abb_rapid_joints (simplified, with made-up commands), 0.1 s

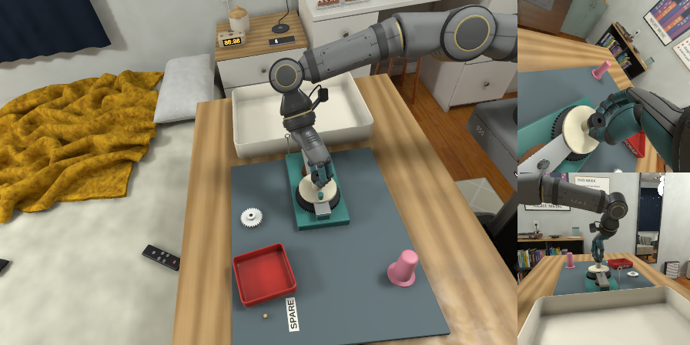R joints 14 72 31 34 6 89 -108, 582 51 110, 0 0 -100, -29 96 0, 24, tips 13 21 104, 21 57 105, 6 57 105. Torso joints 544. Base. Camera 669 484 634, 6 -66 -75, -99 7 -14
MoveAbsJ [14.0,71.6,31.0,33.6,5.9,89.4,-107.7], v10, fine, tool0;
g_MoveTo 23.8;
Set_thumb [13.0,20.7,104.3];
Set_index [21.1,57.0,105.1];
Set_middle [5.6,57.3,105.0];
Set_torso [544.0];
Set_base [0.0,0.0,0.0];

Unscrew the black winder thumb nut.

MoveAbsJ [21.2,60.2,31.2,56.2,11.0,70.0,-97.2], v1000, fine, tool0;
g_MoveTo 26.0;
Set_thumb [13.0,19.8,104.2];
Set_index [21.1,59.0,105.0];
Set_middle [5.5,59.7,105.0];
Set_base [0.1,0.2,0.0];
